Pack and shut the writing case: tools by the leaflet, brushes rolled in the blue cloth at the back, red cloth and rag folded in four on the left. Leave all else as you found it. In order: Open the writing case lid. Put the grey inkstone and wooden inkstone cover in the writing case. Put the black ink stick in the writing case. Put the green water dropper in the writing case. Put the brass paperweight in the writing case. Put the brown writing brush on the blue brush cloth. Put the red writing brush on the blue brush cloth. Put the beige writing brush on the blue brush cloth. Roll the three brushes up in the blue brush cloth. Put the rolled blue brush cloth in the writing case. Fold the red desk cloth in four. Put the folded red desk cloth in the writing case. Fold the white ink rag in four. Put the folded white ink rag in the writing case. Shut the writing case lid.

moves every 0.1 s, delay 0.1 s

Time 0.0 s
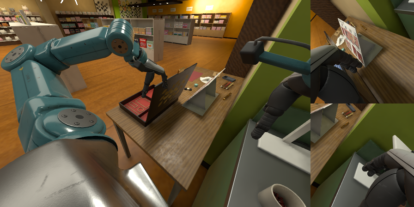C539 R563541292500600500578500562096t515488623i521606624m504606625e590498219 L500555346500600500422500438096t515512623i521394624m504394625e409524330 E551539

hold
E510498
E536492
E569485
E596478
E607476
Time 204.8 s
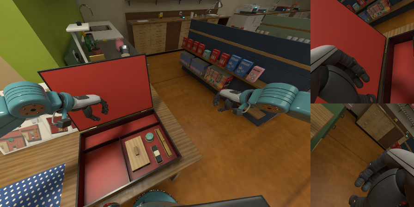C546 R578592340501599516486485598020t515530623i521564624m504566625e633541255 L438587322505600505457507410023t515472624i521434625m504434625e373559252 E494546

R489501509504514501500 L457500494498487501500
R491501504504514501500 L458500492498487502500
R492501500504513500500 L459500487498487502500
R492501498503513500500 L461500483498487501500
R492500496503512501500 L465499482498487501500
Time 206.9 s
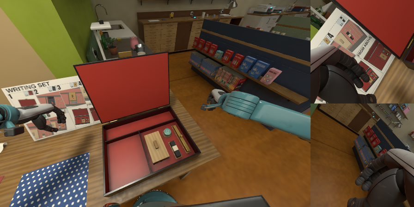C546 R569592342507597525528474592025t515527624i521567625m504567625e623559271 L402587310500600500497500400023t515472624i521434625m504434625e364532222 E494546

B482563528
B481565529
B481565529
B481563529
B482561528
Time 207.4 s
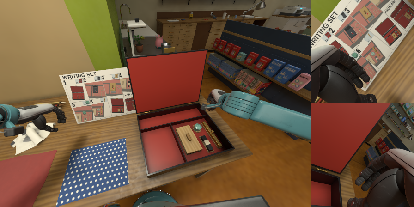C546 R569592342508596525528474592025t515527624i521567625m504567625e623559271 L402587310500600501497501400023t515472624i521434625m504434625e364532222 E494546

B483557526
B485552523
B487546520
B489538517
B492530514
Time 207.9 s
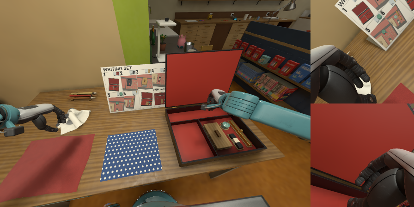C546 R569592342508596525528474592025t515527624i521567625m504567625e623559271 L402587310500600501497501400023t515472624i521434625m504434625e365532222 E494546

B495521510
B497512506
B499505502
B502506503
B506514507
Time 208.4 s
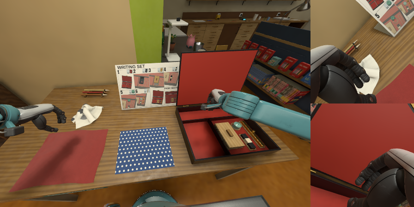C546 R569592342508596525528474592025t515527624i521567625m504567625e623559271 L402587310500600501497501400023t515472624i521434625m504434625e364532222 E494546

B509524511
B512532515
B515540519
B517546523
B519552525
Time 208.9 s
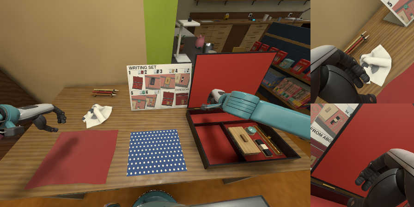C546 R569592342507596525528474592025t515527624i521567625m504567625e623559271 L402587310500600501497501400023t515472624i521434625m504434625e364532222 E494546

B521557527
B522560529
B523563531
B524564532
B524564531
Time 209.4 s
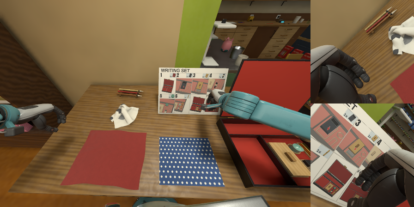C546 R569592342507597525528474592025t515527624i521567625m504567625e623559271 L402587310500600501497501400023t515472624i521434625m504434625e364532222 E494546

B523563531
B522562530
B521558528
B520553526
B518548524
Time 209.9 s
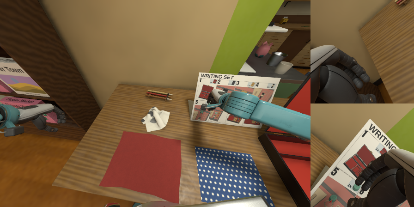C546 R569592342508596525528474592025t515527624i521567625m504567625e623559271 L402587310500600501497501400023t515472624i521434625m504434625e365532222 E494546

B516542521
B513535517
B510527513
B507519509
B504510505
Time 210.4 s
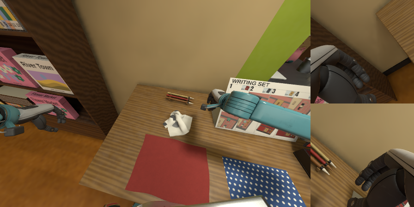C546 R569592341508596525528474592025t515527624i521567625m504567625e624559271 L402587310500600501497501400023t515472624i521434625m504434625e365532222 E494546

hold
hold
B500500500 E499499
E484496
E456490
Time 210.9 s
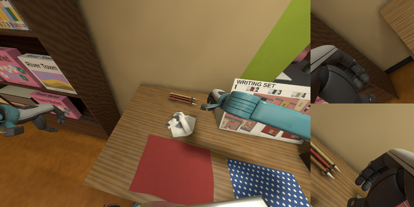C546 R569592342507596525528474592025t515527624i521567625m504567625e623559271 L402587310500600501497501400023t515472624i521434625m504434625e364532222 E494546

E424483
E405478
E405478
E426483
hold
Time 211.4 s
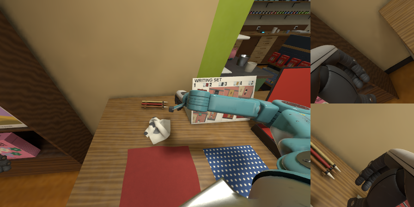C541 R525593358498596526492474596025t515527624i521567625m504567625e601560312 L380588268500600501533501406023t515472624i521434625m504434625e377534172 E473541

hold
hold
hold
hold
hold
hold
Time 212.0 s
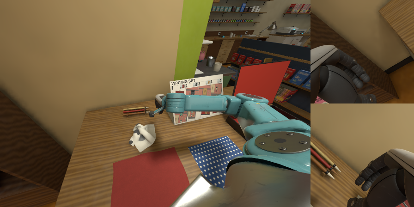C539 R505594360494596526478474594025t515527624i521567625m504567625e587561326 L376589249500600500547501412023t515472624i521434625m504434625e387534154 E464539

R493502503501500500500
R486504507502501500500
R480507510502501500500
R477509512502501500500
R475511514503501501500
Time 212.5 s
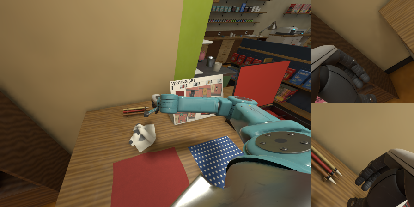C539 R499596363494596528479472594025t515527624i521567625m504567625e582565327 L376589249500600500547501412023t515472624i521434625m504434625e387534154 E464539

R474512515504502501500
R473514515504502501500
R473515515504501501500
R475515516504501501500
R476516516504501501500e475508501
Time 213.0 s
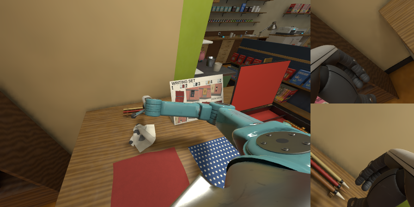C539 R485603371494594534482466592025t515527624i521567625m504567625e567573329 L376589249500600500547501412023t515472624i521434625m504434625e387534154 E464539

R476517516504502501500e475507501
R476518516504502501500
R477518517503501501500
R478519518503501501500
R480520518503501501500
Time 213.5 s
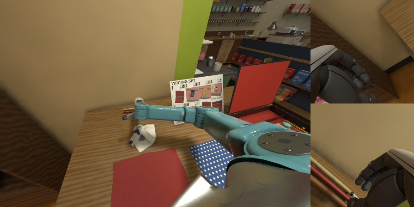C539 R473612381494592540485460590025t515527624i521567625m504567625e554578329 L376589249500600500547501412023t515472624i521434625m504434625e387534154 E464539

R481521517
R483520516
R485518514
R489515511
R492511509
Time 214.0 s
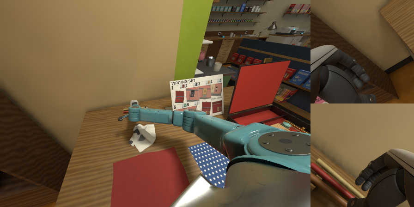C539 R463623389494591541486458590025t515527624i521567625m504567625e541581327 L376589249500600500547501412023t515472624i521434625m504434625e387534154 E464539

R496506505
hold
hold
hold
R502502502497500499500t500503500i500498500m500497500
R503503504493500499500t500504500m500498500
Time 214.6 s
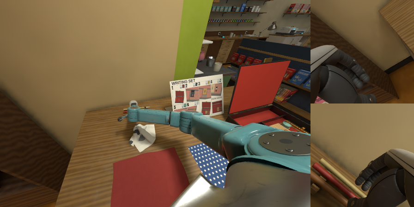C539 R462625391493591542486458590025t515527624i521567625m504567625e538581326 L376589249500600500547501412023t515472624i521434625m504434625e387534154 E464539

R503505504491500499500t501510498i500494499m500497499
R503508503490499498500t500502500i500499500m500499500
R502510502492499498500t500498500e496494503
R501510502495500499500t499496501
R500511501497500500500
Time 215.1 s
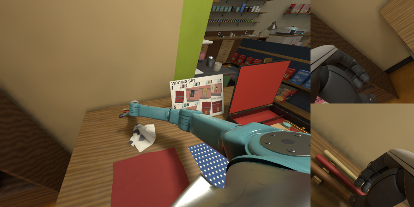C539 R463629392496596528484472595017t516532624i521564625m504565625e537579327 L376589249500600500547501412023t515472624i521434625m504434625e387534154 E464539

R500511500
R500509500
R500507500
hold
hold
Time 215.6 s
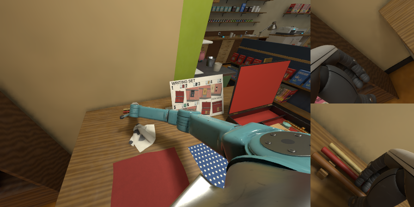C539 R463634392496597525484474595020t515529624i521564625m504565625e535580326 L376589249500600500547501412023t515472624i521434625m504434625e387534154 E464539

hold
Rt500506500i500496500m500495500
hold
R500500501t500506500i500496500m500494500
Rt500504500i500495500m500495500
Rt500500499m500499500
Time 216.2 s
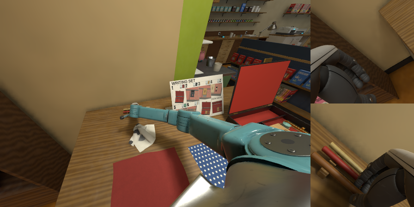C539 R463634393496597526484474595011t515534625i521561625m504560626e535580326 L376589249500600500547501412023t515472624i521434625m504434625e387534154 E464539

Rt500503499i500499500m500498499
Rt501508498i500498499m500497499
Rt501512497i499495498m500496498
Rt501513496i499494498m500495498
Ri499493497m501494497
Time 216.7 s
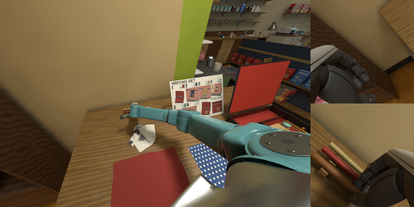C539 R463634393496597526484474595008t515536624i521559625m504559626e535580326 L376589249500600500547501412023t515472624i521434625m504434625e387534154 E464539

R500500501t501512496
hold
R500500501i500493498
hold
hold
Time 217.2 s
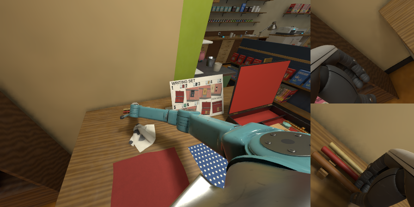C539 R463634393496597526484474595007t515536624i521559625m505558625e535580326 L376589249500600500547501412023t515472624i521434625m504434625e387534154 E464539

hold
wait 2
R500494500
R500489500
R500486500
R500486499
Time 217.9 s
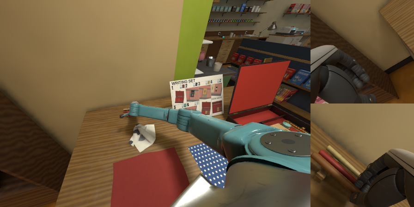C539 R463631393496597526484474595007t516536624i521559625m505558625e535579327 L376589249500600500547501412023t515472624i521434625m504434625e387534154 E464539

R500486499
R501487500
R500491500
hold
hold
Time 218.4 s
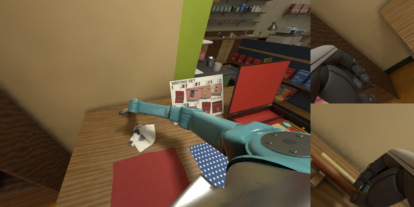C539 R463625393496597526484474595007t516536624i521559625m505558625e537577328 L376589249500600500547501412023t515472624i521434625m504434625e387534154 E464539

hold
R505497494
R510493486
R516490481e524500503
R518489477e527499503
R522488475
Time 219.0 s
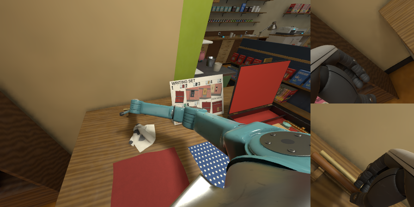C539 R467622388496597526484474595007t516536624i521559625m505558625e543578329 L376589249500600501547501412023t515472624i521434625m504434625e387534154 E464539

R524488473
R526489473499499500500
R528491474
R530494475500499499500e533495497
R531497476e533493496
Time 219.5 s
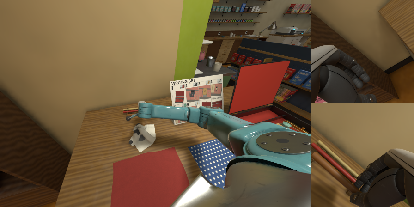C539 R480616374495597525483474595007t516536624i521559625m505558625e560578328 L376589249500600501547501412023t515472624i521434625m504434625e387534154 E464539

R532500478e534493495
R534501481499499500500
R535501483
R536500484500499500500
R536500485
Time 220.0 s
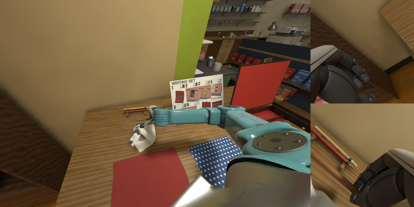C539 R497616363495597525482474595007t516536624i521559625m505558625e578573325 L376589249500600501547501412023t515472624i521434625m504434625e387534154 E464539

R536501486500499500500
R537501487
R537501487499499499500
R537501487
R537501487500499500500
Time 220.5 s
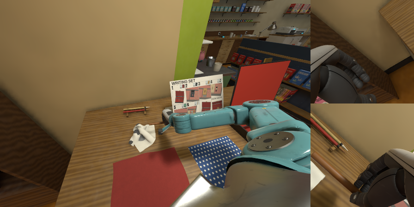C539 R517616355495597526480474594007t516536624i521559625m505558625e597561319 L376589249500600501547501412023t515472624i521434625m504434625e387534154 E464539

R537501487500499500500
R537502486
R536501485500499500500
R535502484
R535503485499499500500
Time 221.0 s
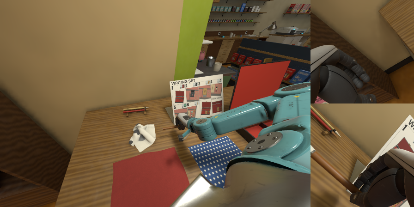C539 R536617348494596526478474594007t516536624i521559625m505558625e608540311 L376589249500600501547501412023t515472624i521434625m504434625e387534154 E464539

R536505485499499500500
R536505484500499500500e504471488
R535504482500499500500
R534504481500499500500
R534506481500498499500
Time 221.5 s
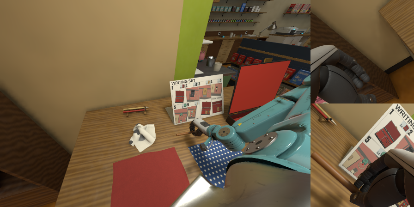C539 R555618339493597525476474594007t516536624i521559625m505558625e611523305 L376589249500600500547501412023t515472624i521434625m504434625e387534154 E464539

R534509482
R533511482499499500500
R532512481499499500500
R530514481500498500500
R524517483
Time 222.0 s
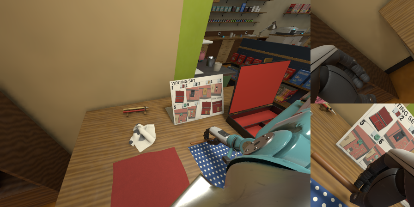C539 R573623329493597525474475593007t516536624i521559625m505558625e611518303 L376589249500600501547501412023t515472624i521434625m504434625e387534154 E464539

R519520485
R513519489
R508516493
R504509496
hold
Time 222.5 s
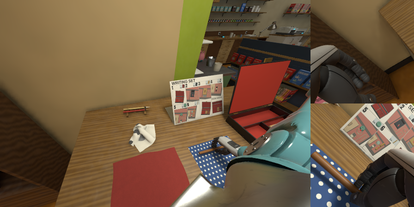C539 R582632322492597525473474593007t516536624i521559625m505558625e612526305 L376589249500600500547501412023t515472624i521434625m504434625e387534154 E464539

R500500500
hold
R500500501499500499500
R500503501496500498500
R500505501493500498500
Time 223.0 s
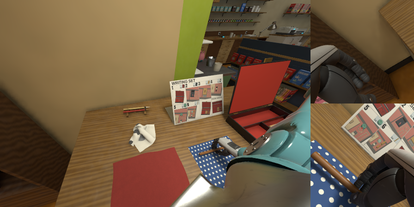C539 R582633321494597524473475593007t516536624i521559625m505558625e612527305 L376589249500600500547501412023t515472624i521434625m504434625e387534154 E464539

R499506502492500498500
R499506502492500498500
R500503501494500498500
R500501500
hold
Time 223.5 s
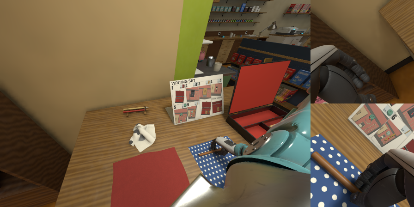C539 R583636321497599511472488595007t516536624i521559625m505558625e612524305 L376589249500600500547501412023t515472624i521434625m504434625e387534154 E464539

hold
Rt501510497i500494498m500496498
Rt500503498i500499499m500500499
Rt500496500i500504500m500504500
Rt500493500i500505500m500505500
Rt500493501i500505501m500505500
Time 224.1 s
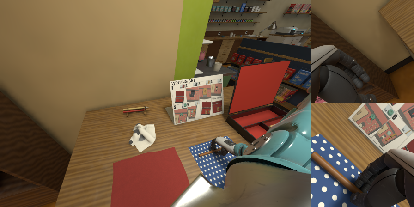C539 R582636321497599511472488595010t515536624i521560625m504560625e612524305 L376589249500600500547501412023t515472624i521434625m504434625e387534154 E464539

Rt500492501i500502500m500503500
Rm500501500
Rt500493501
hold
hold
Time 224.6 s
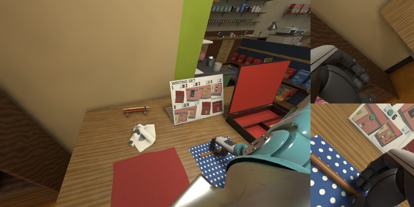C539 R582636322497599511472488595019t515530624i521564625m504565625e612524305 L376589249500600500547501412023t515472624i521434625m504434625e387534154 E464539

R501500499t499495501
R501496499
R500490500
R500487500t500501500
R500486500t500504499
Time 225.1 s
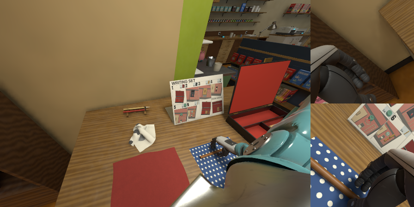C539 R582634321497599511472488595024t515525625i521564625m504565625e611521304 L376589249500600500547501412023t515472624i521434625m504434625e387534154 E464539

R500486500
R500487500
R499492500
hold
R500500500
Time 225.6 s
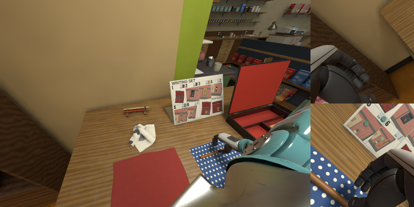C539 R582627321497599511472488595021t515529624i521564625m504565625e610515302 L376589249500600500547501412023t515472624i521434625m504434625e387534154 E464539

hold
R500500501501500501500
R496497509503501501500
R492494517505501501500
R487492524508501502500
R482491527510501503500
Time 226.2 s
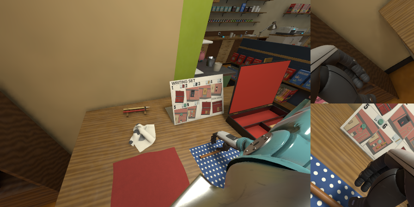C539 R581626325496599515473484595020t515529624i521564625m504565625e610515302 L376589249500600500547501412023t515472624i521434625m504434625e387534154 E464539

R475491529507501502500
R470491529503502501500
R466491526
R462492522
R460493518500501500500
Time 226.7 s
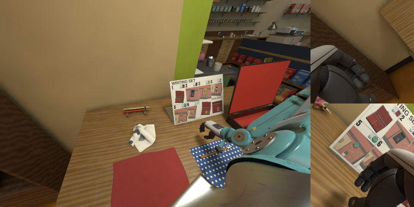C539 R567621340494597525476474594020t515529624i521564625m504565625e611518303 L376589249500600500547501412023t515472624i521434625m504434625e387534154 E464539

R460494517
R459495516500501500500
R459496517
R459497517501501500500
R460498518501502500500
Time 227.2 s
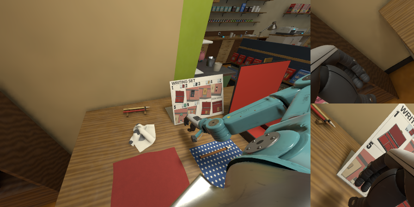C539 R545618349494597525477475594020t515529624i521564625m504565625e610532309 L376589249500600500547501412023t515472624i521434625m504434625e387534154 E464539

R459499517
R459499517500501500500
R458500516500501500500
R458500515
R458499514500502501500
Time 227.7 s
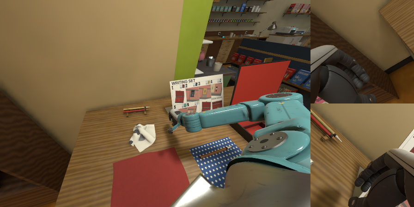C539 R524618359495597525480475595020t515529624i521564625m504565625e601556316 L376589249500600500547501412023t515472624i521434625m504434625e387534154 E464539

R458499515
R458500515501501500500
R459500516501501500500e459521513
R460499518
R460499520500502500500
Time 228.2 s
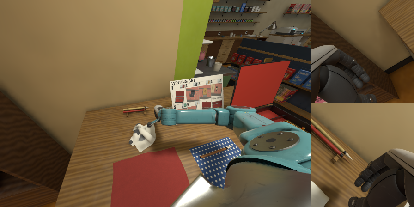C539 R501618367496597525482475595020t515529624i521564625m504565625e581573323 L376589249500600500547501412023t515472624i521434625m504434625e387534154 E464539

R461500521
R463501524
R465503526
R466505528
R468508529e462499504
